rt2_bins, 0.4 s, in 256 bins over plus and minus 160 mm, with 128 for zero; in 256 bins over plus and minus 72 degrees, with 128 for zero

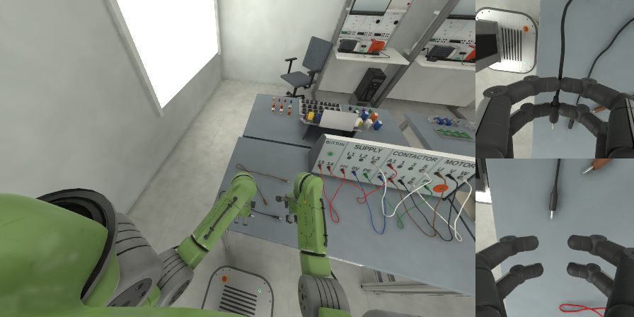R 441 -150 932, 0 -1 -100, 99 14 0, 30, tips 19 -24 129, 18 22 129, -18 22 129, -18 -22 129. L 363 66 963, 0 0 -100, 99 11 0, 0, tips 18 12 130, 18 -2 129, -18 -10 132, -18 12 132. Base. Head 14 50. Camera 106 20 1669, 62 16 -77, 25 -97 0

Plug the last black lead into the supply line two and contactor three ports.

0 124 171 95 129 128 116 214 128 131 127 128 124 127 128 124 127 128 132 127 128 128 128 128 128 128 255 128 128 128 128 128 128 128 128 128 128 128 128 128 128 128 128 128
